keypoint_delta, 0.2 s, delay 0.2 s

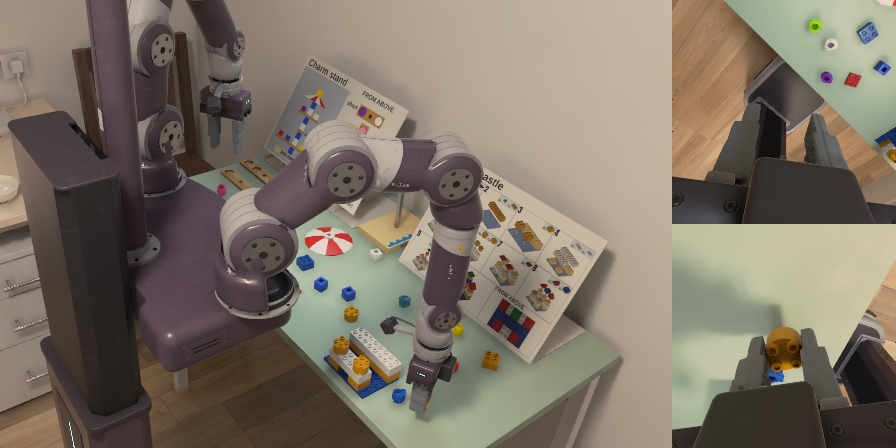R 232 1003 921, 0 100 0, -41 0 -91, 30. L -180 733 1362, 0 100 1, 95 0 -32, 41. Base. Camera 1057, 4 56 83, 100 -7 0

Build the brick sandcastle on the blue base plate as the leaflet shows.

R500479500496500491503499508 L500500500499500500499500500 B500500500
